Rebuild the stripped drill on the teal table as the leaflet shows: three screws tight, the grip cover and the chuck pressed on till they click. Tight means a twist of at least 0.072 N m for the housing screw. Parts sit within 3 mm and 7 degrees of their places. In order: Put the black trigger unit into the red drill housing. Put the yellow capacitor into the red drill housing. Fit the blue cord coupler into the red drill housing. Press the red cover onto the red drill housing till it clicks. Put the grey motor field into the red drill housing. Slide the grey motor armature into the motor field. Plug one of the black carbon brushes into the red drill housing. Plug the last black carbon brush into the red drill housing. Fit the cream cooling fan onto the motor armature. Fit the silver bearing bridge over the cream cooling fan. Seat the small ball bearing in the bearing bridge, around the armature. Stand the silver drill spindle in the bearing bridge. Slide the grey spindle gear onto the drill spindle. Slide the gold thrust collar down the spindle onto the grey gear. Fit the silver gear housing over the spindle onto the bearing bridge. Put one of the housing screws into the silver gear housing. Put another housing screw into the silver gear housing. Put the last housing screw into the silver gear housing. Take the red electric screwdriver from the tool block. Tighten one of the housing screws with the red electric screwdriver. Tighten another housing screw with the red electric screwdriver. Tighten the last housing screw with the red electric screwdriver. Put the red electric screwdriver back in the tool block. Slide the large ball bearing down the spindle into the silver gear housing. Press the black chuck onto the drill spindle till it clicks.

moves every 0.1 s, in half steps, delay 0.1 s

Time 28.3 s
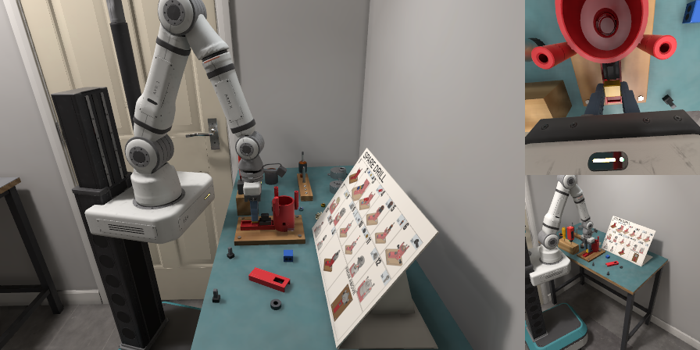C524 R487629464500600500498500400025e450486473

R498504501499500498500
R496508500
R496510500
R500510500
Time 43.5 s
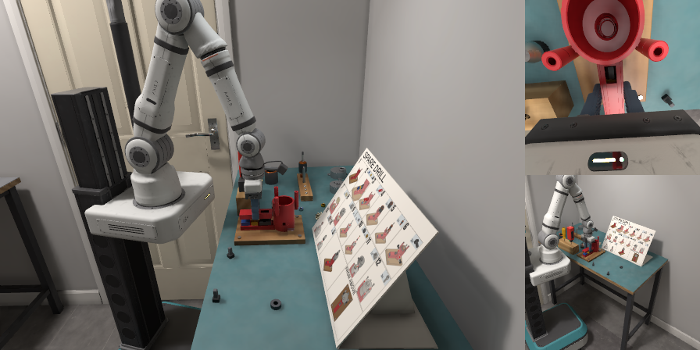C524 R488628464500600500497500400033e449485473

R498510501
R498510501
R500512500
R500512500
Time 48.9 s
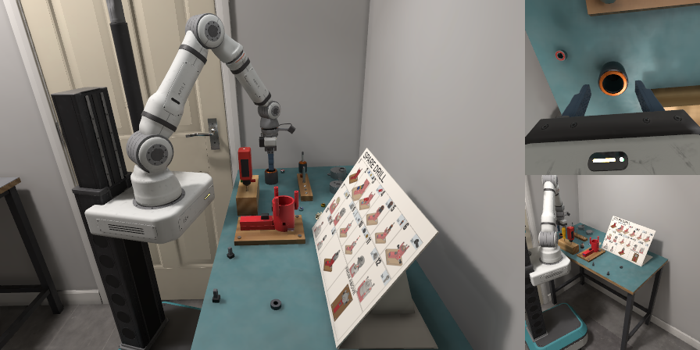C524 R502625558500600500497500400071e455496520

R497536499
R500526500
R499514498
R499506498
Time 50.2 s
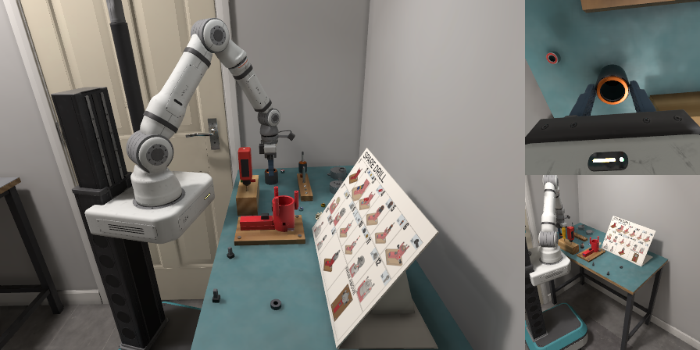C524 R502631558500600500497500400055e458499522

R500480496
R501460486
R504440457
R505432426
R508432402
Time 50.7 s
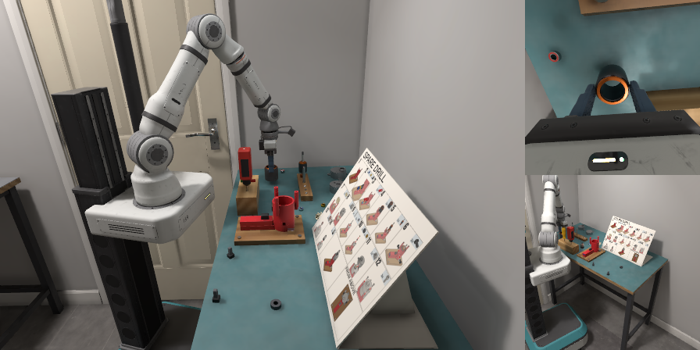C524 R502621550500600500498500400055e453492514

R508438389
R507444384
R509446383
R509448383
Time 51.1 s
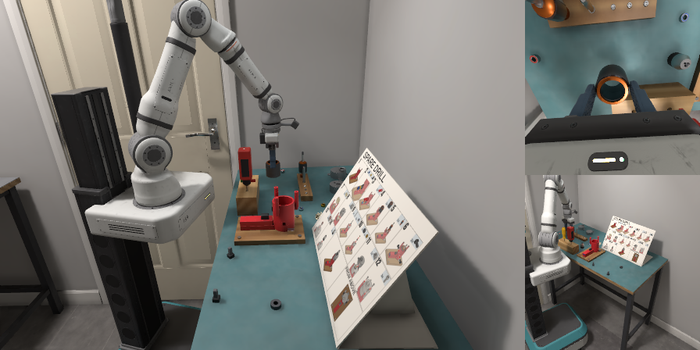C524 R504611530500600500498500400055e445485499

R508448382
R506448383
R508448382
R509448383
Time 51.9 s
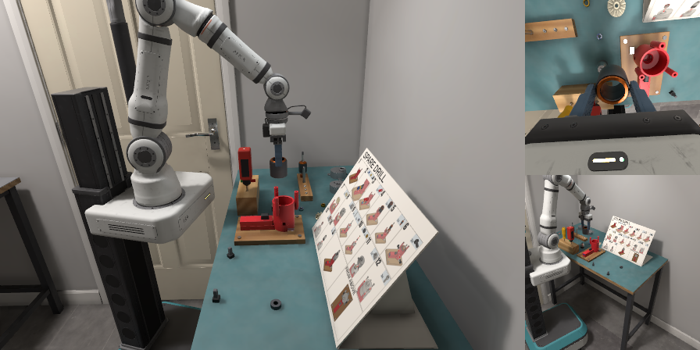C524 R507591482500600500497500400055e431479482

R508502402
R506532435
R504554466
R502556487
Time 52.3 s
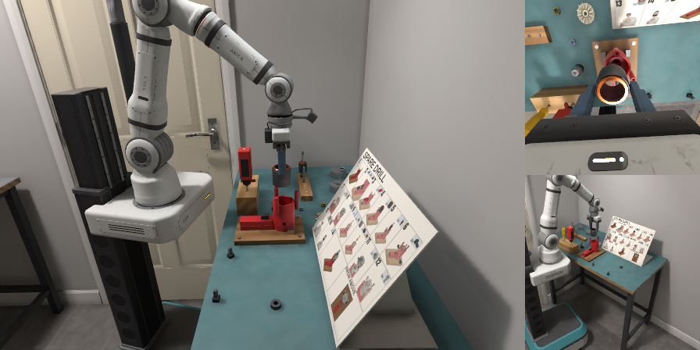C524 R509596464500600500497500400055e436480478

R500542496
R497520499
hold
hold
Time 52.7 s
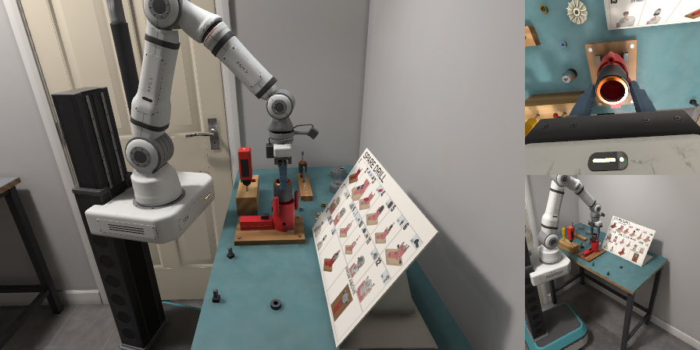C524 R509602464500600499497499400055e440481477

hold
R500498500
R500502500
R500506500
R500508500
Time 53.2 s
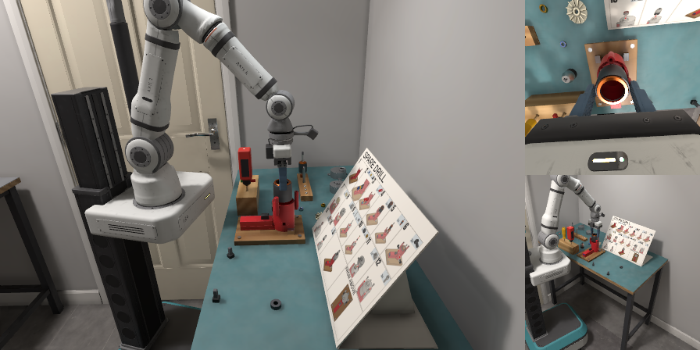C524 R509603464500600499497499400055e441482477

R500508500
R499510498
R499510498
R500510500
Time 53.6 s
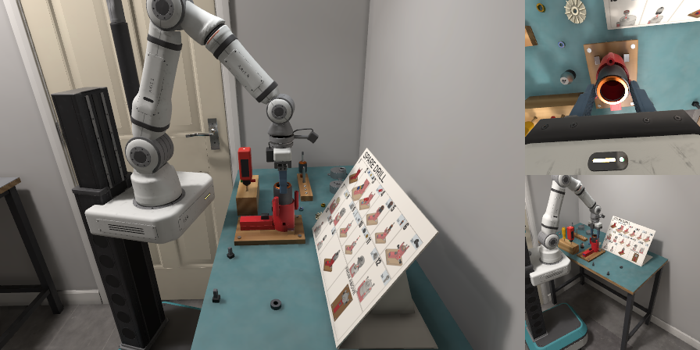C524 R509606463500600499497499400055e443482476

R500508500
R500508500
R500508500
R498510501
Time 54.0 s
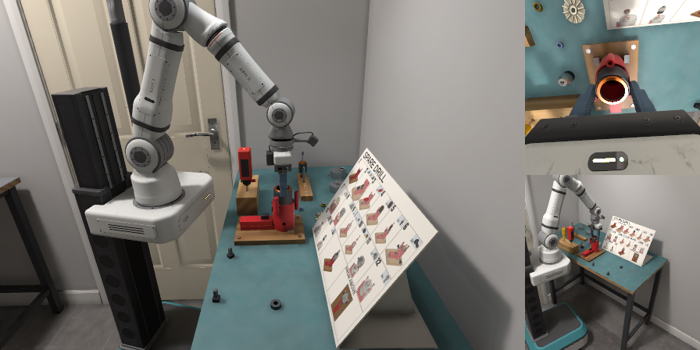C524 R509608463500600499497499400055e444483476

R498510501
R500510500
R500510500
R500510500
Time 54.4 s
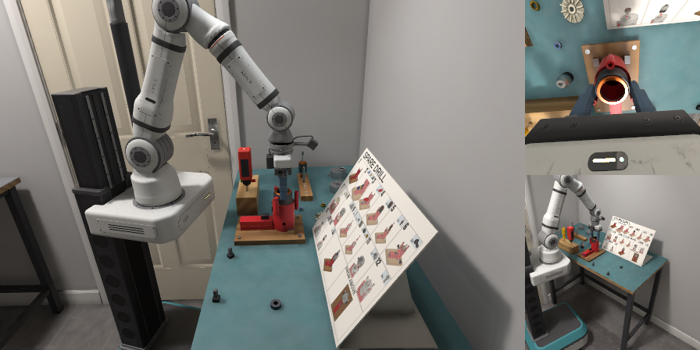C524 R509611464500600499497499400055e446484476

R500508500
R500508500
R498510501
R498510501
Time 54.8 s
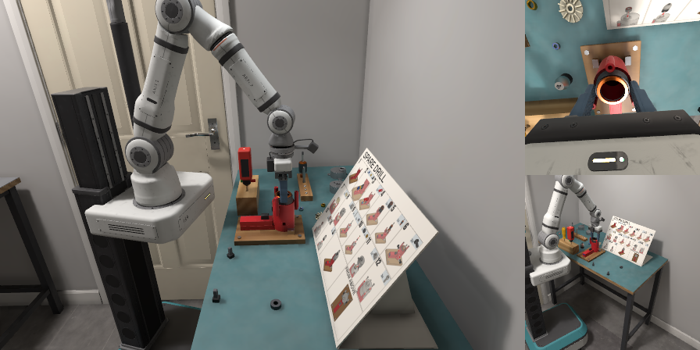C524 R509613464500600499497499400055e448485475

R498508501
R500508500
hold
R500502500502500499514
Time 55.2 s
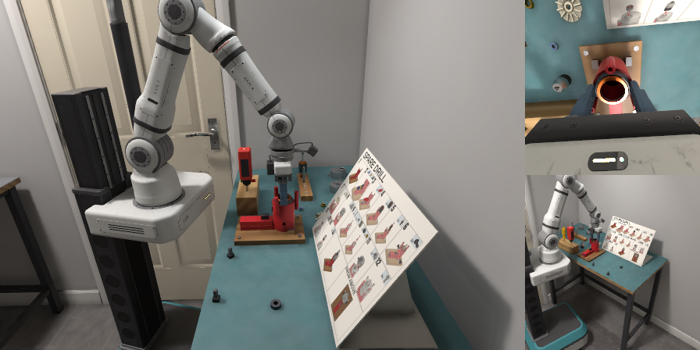C524 R509615464500600499498499400055e450485475

R500500500501500497511
hold
hold
hold
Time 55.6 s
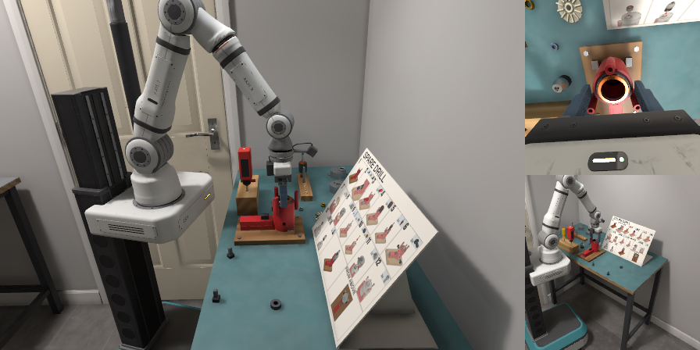C524 R509615464501600500498500400066e449485475

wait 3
R499482498
R500466500
R500450509
R506444524
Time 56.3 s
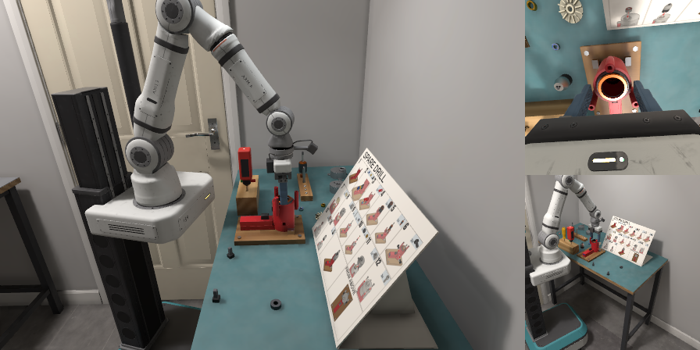C524 R509609464501600500497500400066e445483476

R517450559
R526464593501500502460
R534480616501500502460
R536490624500500500460
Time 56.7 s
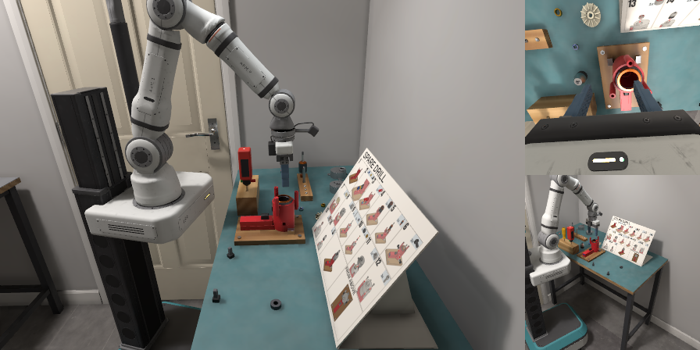C524 R512601477501600500497500400066e442482482

R535496627500500500460
R536496628500500500468
R536496628
R536496628503500501500
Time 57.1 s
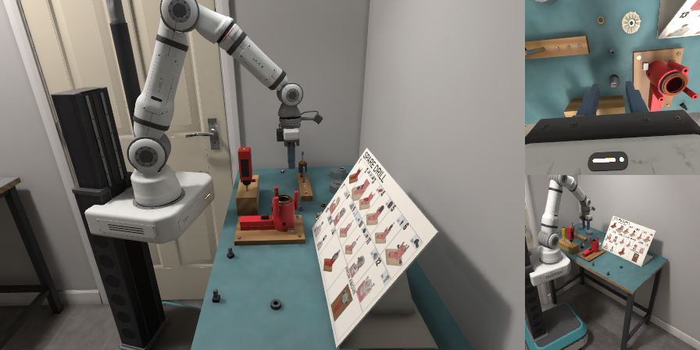C524 R521600506501600499497499400028e448485491

R536496628
R536498628
R536498628
R535500627
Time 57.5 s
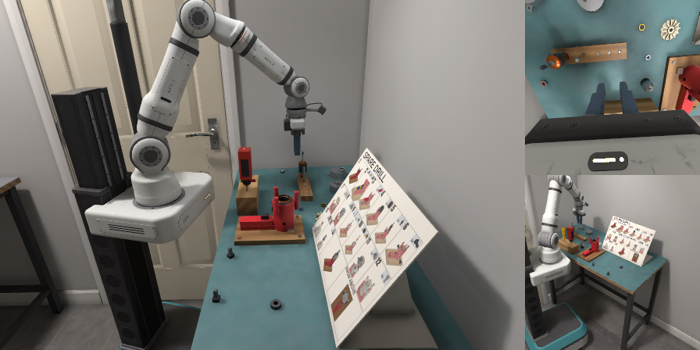C524 R527599529500600499497499400023e456490502

R535508622
R530518609
R521530575
R512536539
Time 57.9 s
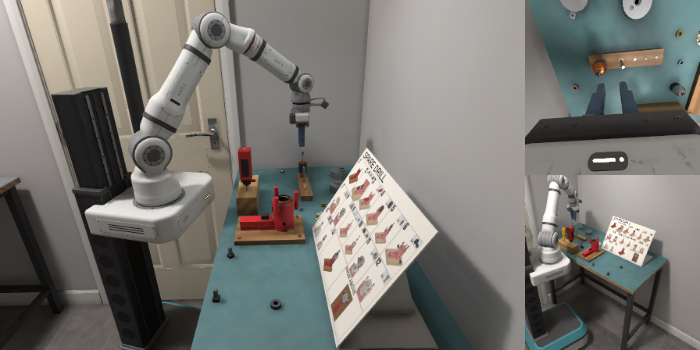C524 R534602554500600499497499400023e463498514

R505526513
R502510504
hold
hold
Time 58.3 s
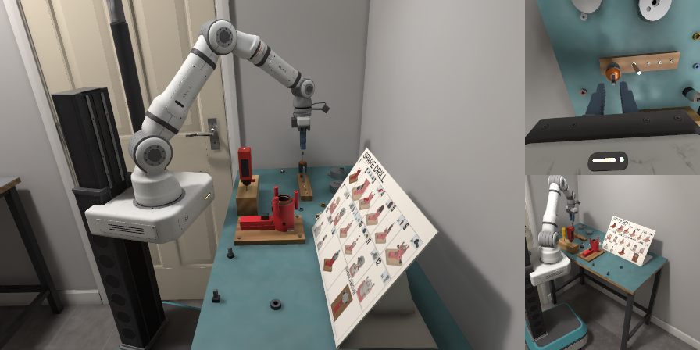C524 R534605556500600500497500400023e465500515

R501514497
R501530497
R501542497
R501544497
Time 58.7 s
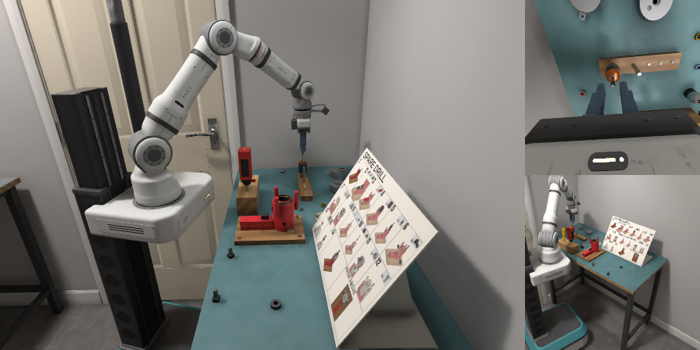C524 R534610555500600500497500400023e467502516

R499536498
R500526500
hold
hold
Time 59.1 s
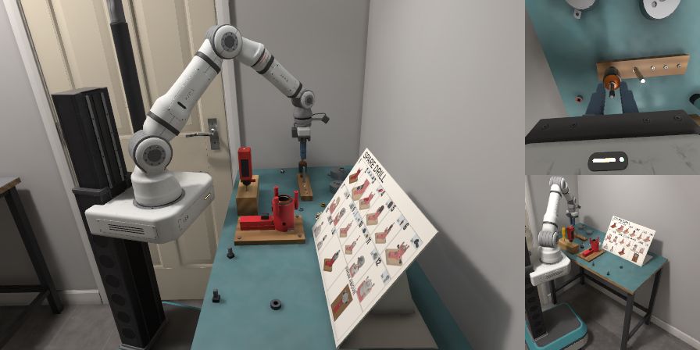C524 R535616555500600500497500400023e469504517

hold
R497500499500500500477
hold
R500500500
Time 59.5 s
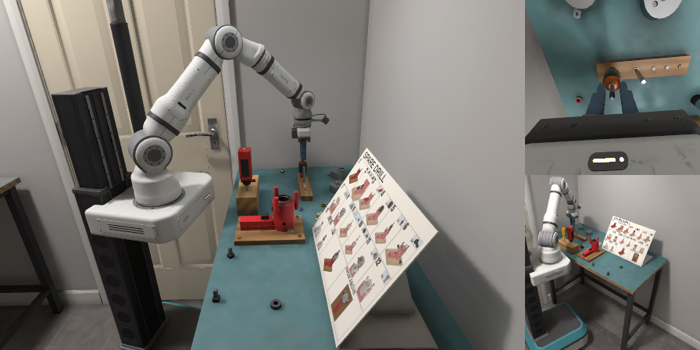C524 R534616555500600500497500400009e469504517

hold
hold
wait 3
R500484500
R500466500
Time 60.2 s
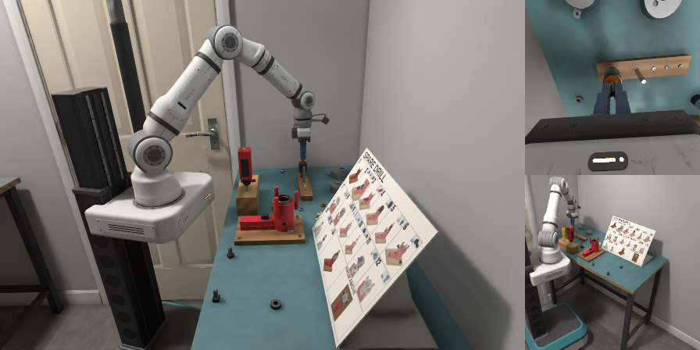C524 R534616555500600500497500400008e468504517

R499438498
R497416490
R492398473
R486394449
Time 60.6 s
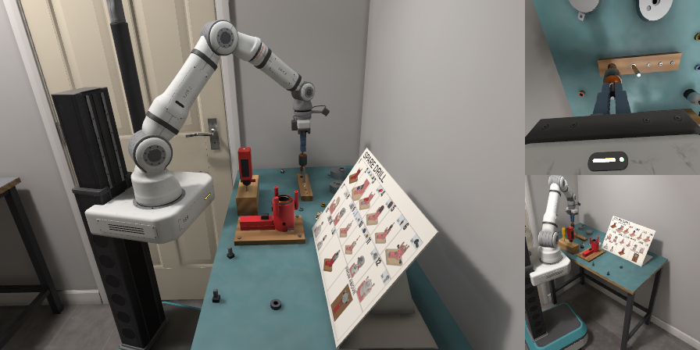C524 R534603554500600500497500400008e462497513

R478406423
R472426403
R469450389
R465466382
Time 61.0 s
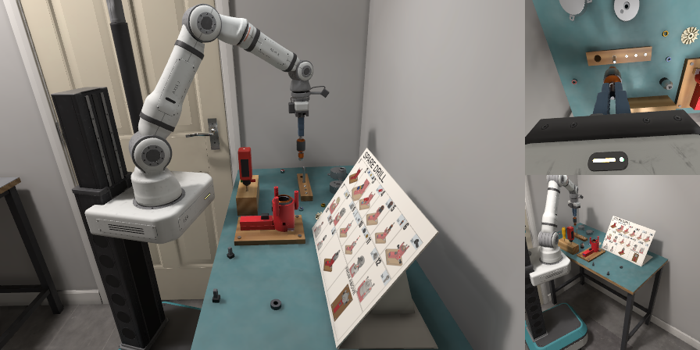C524 R529585535501600500497500400008e451487501

R465478378
R465486378
R465490378
R464492376
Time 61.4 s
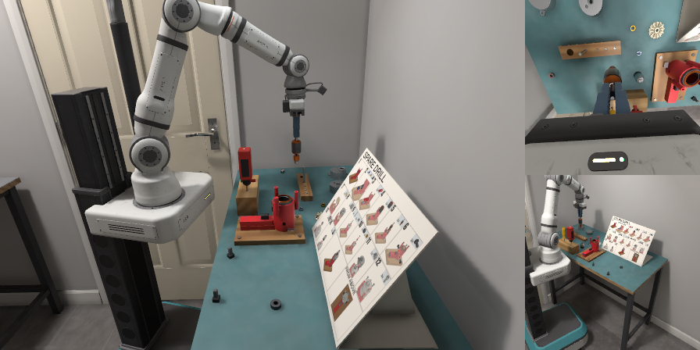C524 R522581510500600500497500400008e441482490

R464492376
R464492376
R465492378
R465496378
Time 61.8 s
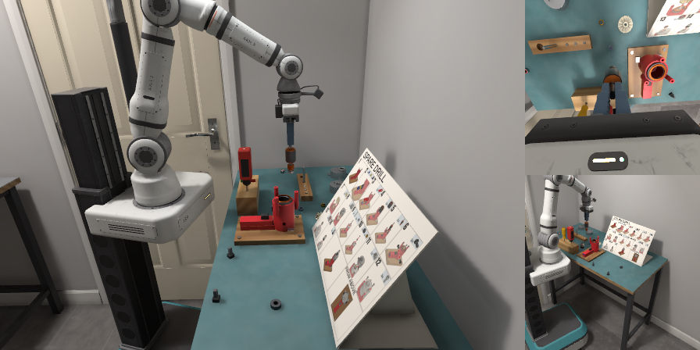C524 R515580488500600500497500400008e432479483

R466504384
R471518397
R480536431
R490550465
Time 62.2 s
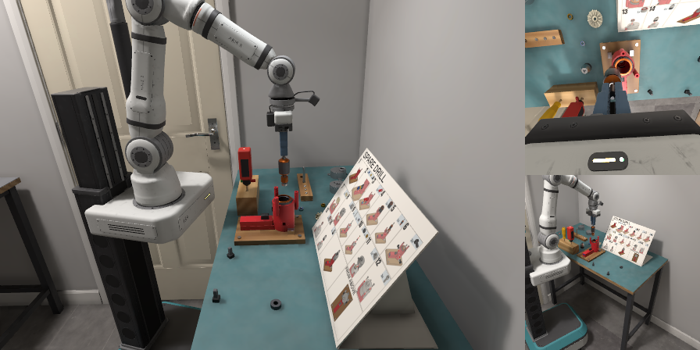C524 R509583465500600500497500400008e429478479

R496550489
R498540496
R499522498
hold
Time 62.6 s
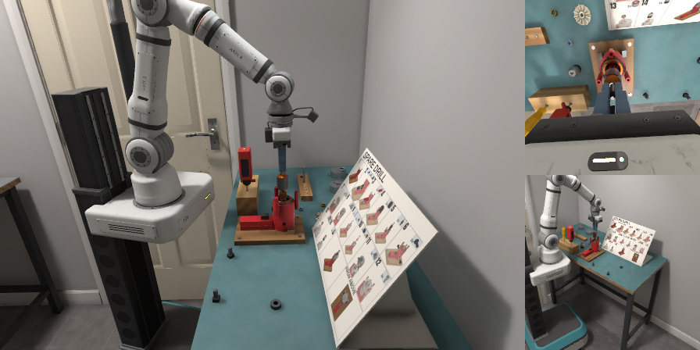C524 R508592463500600500497500400008e434480478

R500498500
hold
hold
R500502500
R501506502
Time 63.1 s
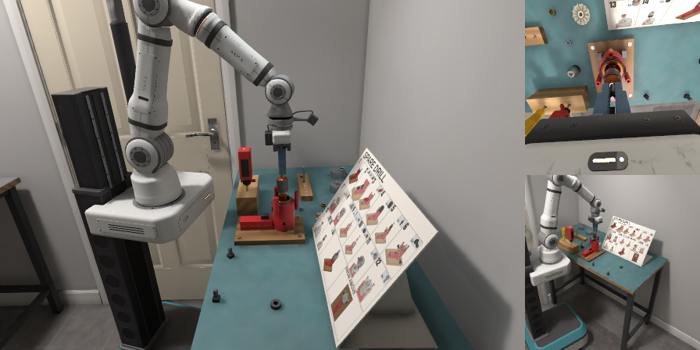C524 R509592463500600500497500400008e434480478

R500510500
R500510500
R500510500
R500510500
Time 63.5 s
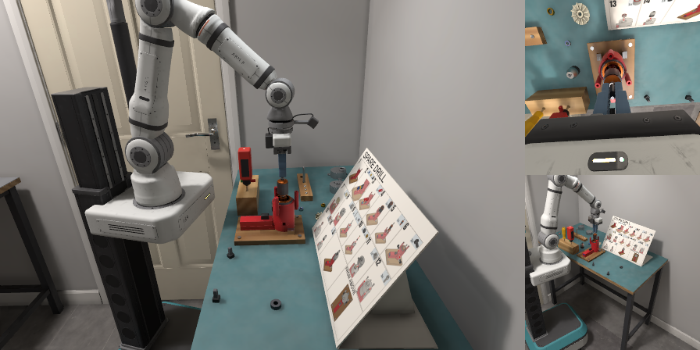C524 R509595463500600500497500400008e436480477

R498510501
R498508501
R498508501
R500510500
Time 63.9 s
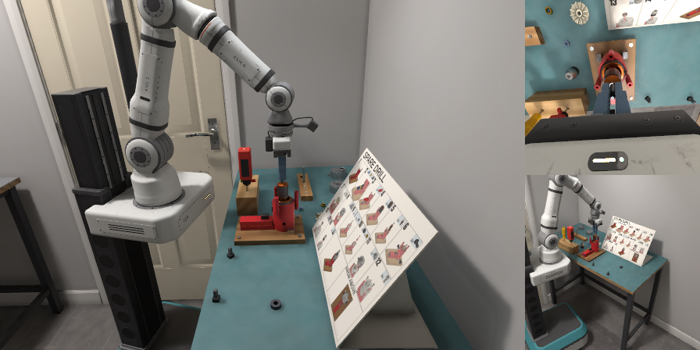C524 R509597464500600500497500400008e437480477

R500510500
R500510500
R500510500
R500510500
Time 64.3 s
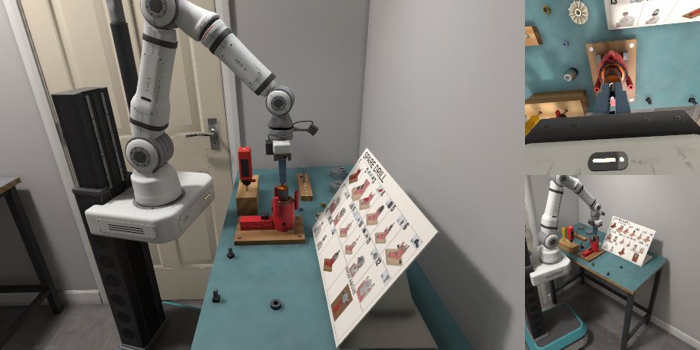C524 R509600464500600500497500400008e439481477

R500510500
R500510500
R497510499
R497510499
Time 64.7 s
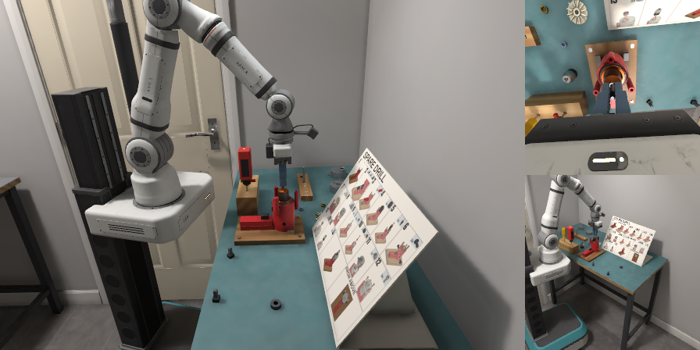C524 R509602464500600500497500400008e441482476

R500510500
R500510500
R500508500
R498508501
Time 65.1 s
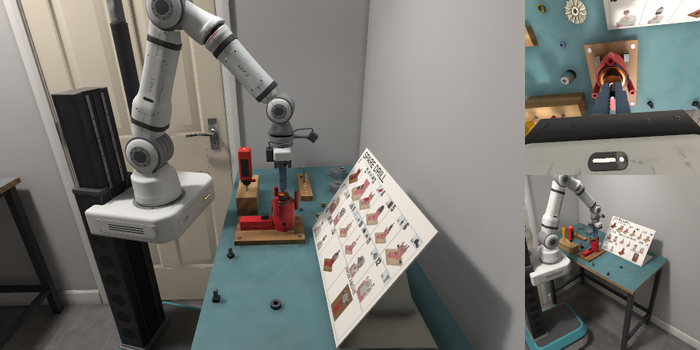C524 R509605463500600500497500400008e442482476

R500510500
R500510500
R500510500
R498510501
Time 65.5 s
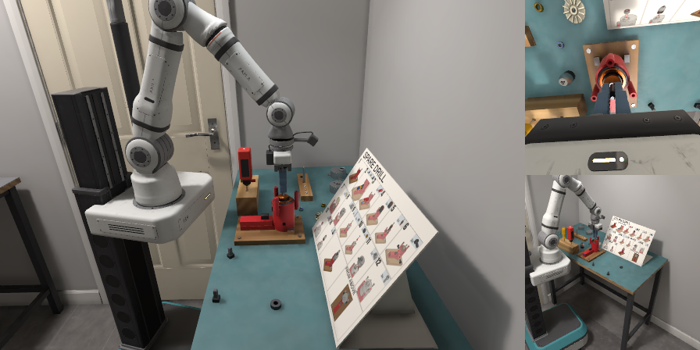C524 R509607463500600500497500400008e444483476

R500510500
R500508500
R500508500
R498508501
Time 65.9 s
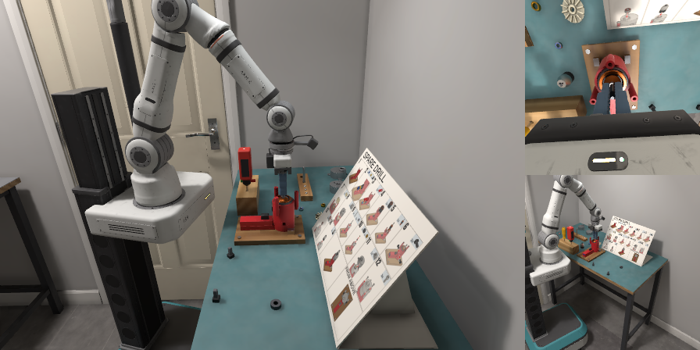C524 R509610464500600500497500400008e446484476

hold
R500502500500500500515
R500500500502500499510
hold
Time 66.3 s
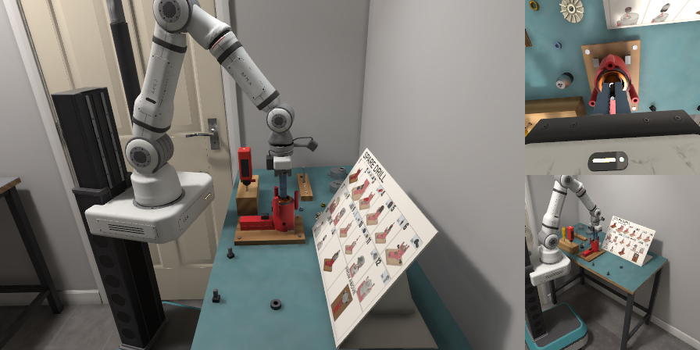C524 R509610464501600500497500400013e446484475

hold
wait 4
R500482500
R499466498499500503500
R494450497500498504500
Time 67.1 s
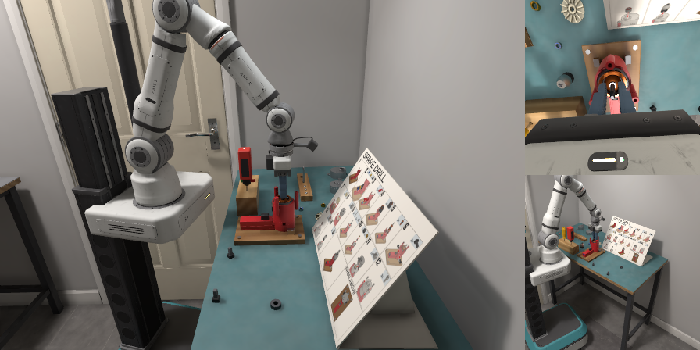C524 R509608464501600500497501400018e444483476

R485450490499492507500
R463468475499480519500
R442490457498466530508
R429512445494458540500
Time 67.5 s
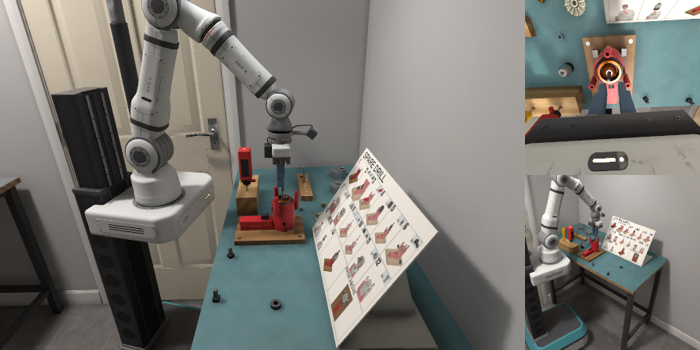C524 R502601459488599499510500401018e440482475

R422524440491454542500
R415532441486452542500
R418538442484452541500
R422548445483454539500
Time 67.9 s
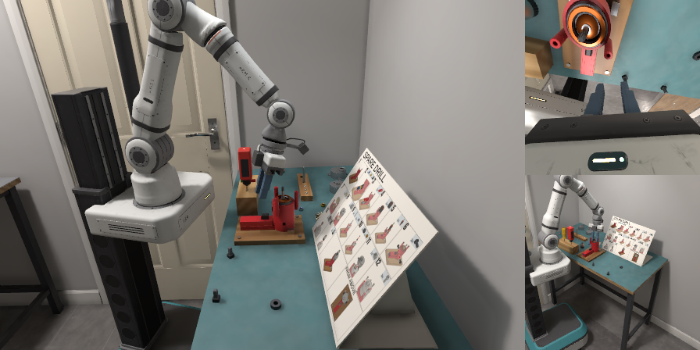C524 R488605448466593486538500408026e446484473

R428562448481458536500
R438582457481466528500
R452594467484472520500
R472586481490482510500
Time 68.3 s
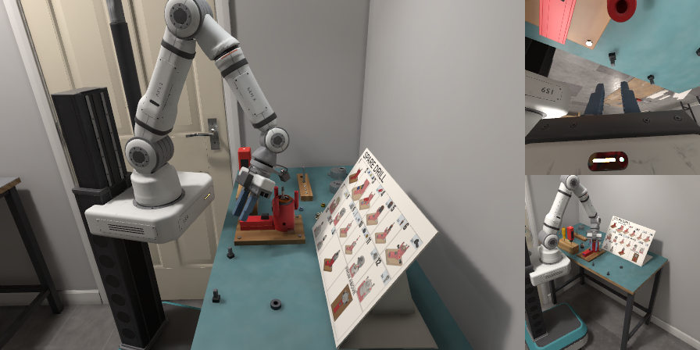C524 R474619438453580464561500421026e461492470

R486566492496492505500
R495536498
hold
hold
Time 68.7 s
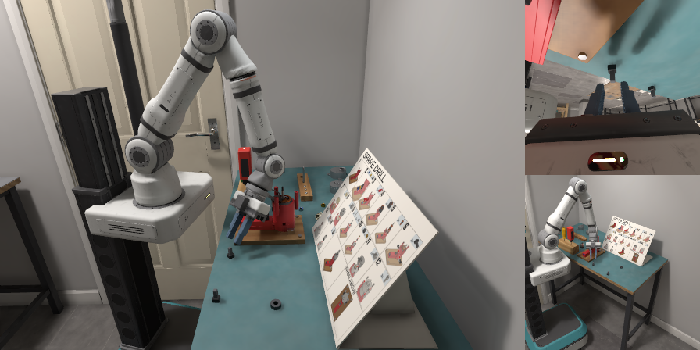C524 R472631436452577459566500424026e469498468

hold
hold
R496516497
R493532495
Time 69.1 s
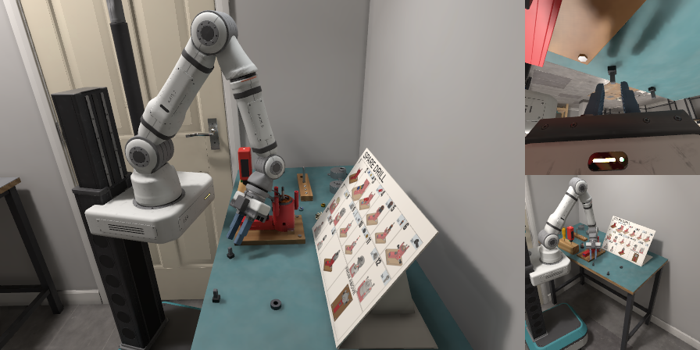C524 R471632436452578459565500424026e470498468

R492536493
R492526493
R493512495
R497504499
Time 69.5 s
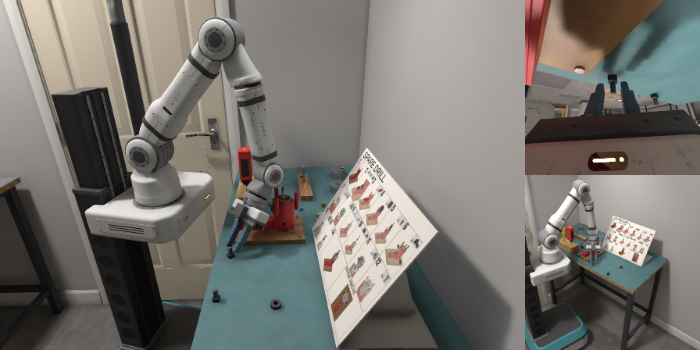C524 R470637435452578459565500424026e474502465

hold
R500500500500498500474
hold
hold
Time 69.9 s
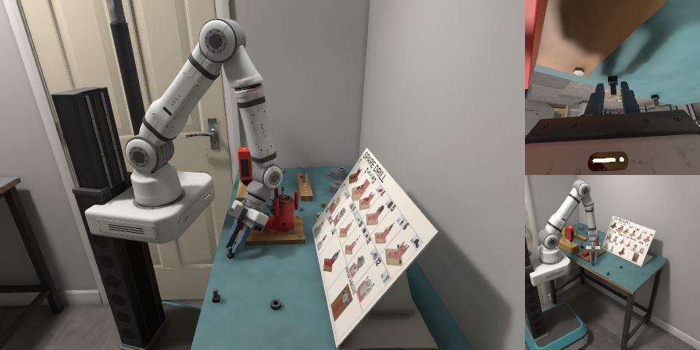C524 R470638435453578458566500425026e474502465

hold
hold
hold
hold
hold
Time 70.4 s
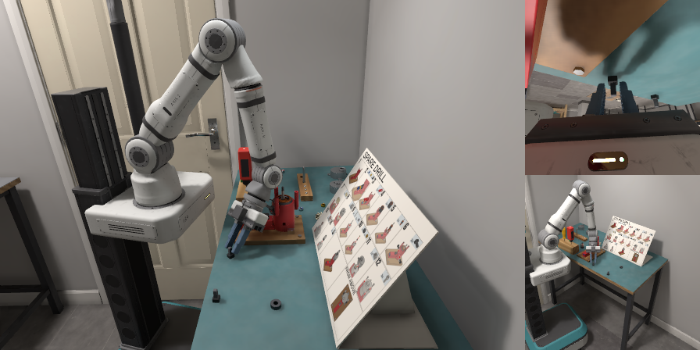C524 R470638435453578458566500425013e474502465

hold
hold
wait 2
R502482499503500496500
R504464498507498492500
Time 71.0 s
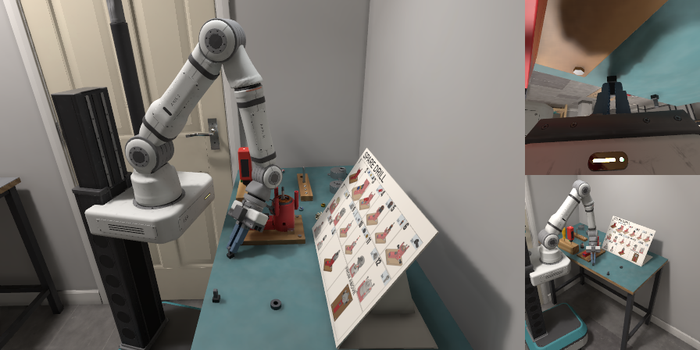C524 R470637435453578459566500425008e473501465

R510460490524494473500
R516470484542490456500
R517484481543488454500
R513494486534490463500
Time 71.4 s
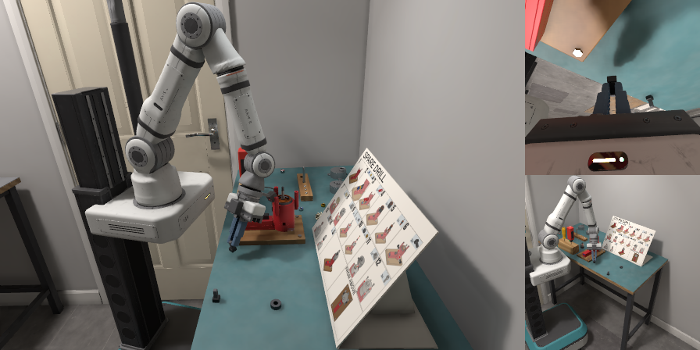C524 R472630432473593474570501428008e454489461

R513500491528492471500
R513500491527492474500
R512500489527492474500
R512502489529492473500
